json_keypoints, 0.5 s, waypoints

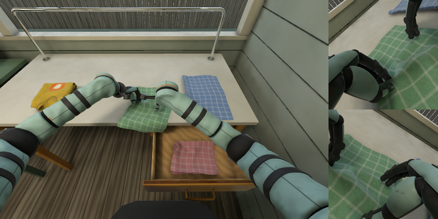R 579 29 883, 7 25 -97, 98 -19 2, 63, tips 12 2 105, 18 77 106, 3 77 106. L 595 132 874, -9 -24 -97, -94 35 0, 0, tips 15 -36 102, 18 -48 104, 3 -48 104. Base. Head 0 43. Camera 142 1 1363, 64 0 -77, 0 -100 0
{"right": {"points": [570.4, -1.1, 998.4, 538.3, 36.8, 881.6, 619.4, 21.1, 883.4], "thumb": [12.3, 1.6, 104.8], "index": [17.9, 76.8, 105.6], "middle": [3.0, 76.9, 105.8]}, "left": {"points": [604.9, 161.2, 989.7, 585.2, 135.5, 873.7, 603.9, 128.4, 873.8], "thumb": [14.5, -36.4, 101.7], "index": [18.5, -48.1, 103.9], "middle": [3.1, -47.8, 103.6]}, "base": [0.0, 0.0, 0.000], "head": [0.000, 0.751]}

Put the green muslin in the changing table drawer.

{"right": {"points": [569.6, 2.2, 968.5, 539.9, 42.1, 851.7, 619.9, 21.0, 853.5], "thumb": [12.3, 1.5, 104.8], "index": [17.9, 77.0, 105.6], "middle": [3.1, 77.1, 105.8]}, "left": {"points": [607.7, 161.9, 980.1, 586.5, 135.4, 864.6, 604.9, 127.4, 864.8], "thumb": [15.0, -48.2, 96.5], "index": [17.0, -39.3, 100.7], "middle": [3.3, -44.8, 102.3]}, "base": [0.0, 0.1, 0.000], "head": [-0.003, 0.752]}
